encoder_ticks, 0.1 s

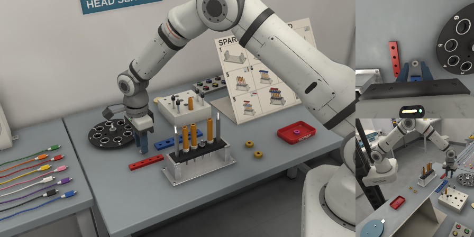R joints 16 49 87 0 44 -64, 649 -169 28, 1 0 -100, 74 -67 0, 32. Torso joints 484. Base. Camera 234 622 665, 29 -80 -52, -95 -31 -6
2231,2602,3037,2051,2549,1315,32,484,0,0,2048

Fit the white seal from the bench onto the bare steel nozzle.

2231,2617,3034,2051,2536,1315,32,484,0,0,2048
